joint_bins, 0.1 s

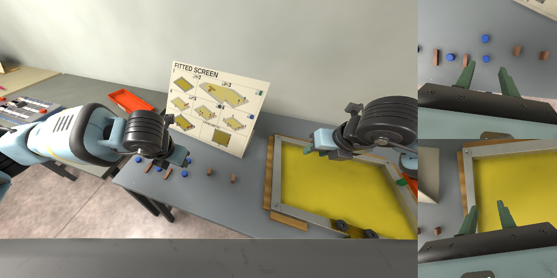R joints 89 73 -64 132 -112 90 66, 432 -339 157, 37 -8 -93, -18 -98 1, 39. L joints 100 38 -83 128 -113 88 66, 420 104 121, 29 -12 -95, -38 -93 0, 48. Torso joints 455. Base. Head 0 48. Camera 163 0 518, 67 0 -74, 0 -100 0

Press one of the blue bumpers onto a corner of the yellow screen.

128 128 128 128 128 128 128 90 122 127 124 126 120 124 128 111 128 128 128 128 128 128
